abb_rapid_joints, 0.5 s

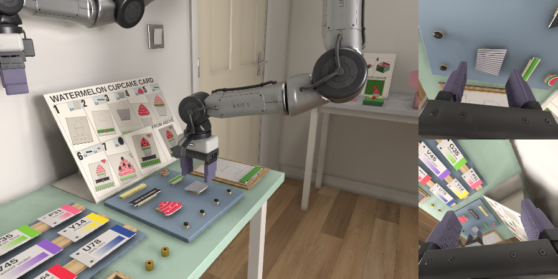R joints 55 -2 -35 45 27 -94 26, 660 -70 308, 0 0 -100, 0 -100 0, 94. L joints 9 20 -59 92 19 -79 77, 296 82 62, 0 0 -100, 36 -93 0, 62. Torso joints 700. Base. Camera 706 719 417, -54 -77 -33, -82 57 0
T_ROB_R: MoveAbsJ [54.7,-2.3,-35.3,45.3,27.0,-94.4,26.1], vmax, fine, tool0;
T_ROB_R: g_MoveTo 94.0;
T_ROB_L: MoveAbsJ [9.0,20.1,-59.0,91.6,18.5,-79.5,76.9], vmax, fine, tool0;
T_ROB_L: g_MoveTo 62.1;
Set_torso [700.1];
Set_base [0.0,0.0,0.0];

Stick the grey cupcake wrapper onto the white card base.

T_ROB_L: MoveAbsJ [9.3,19.7,-58.9,90.0,18.6,-78.5,76.4], vmax, fine, tool0;
Set_base [-0.1,-0.2,0.0];
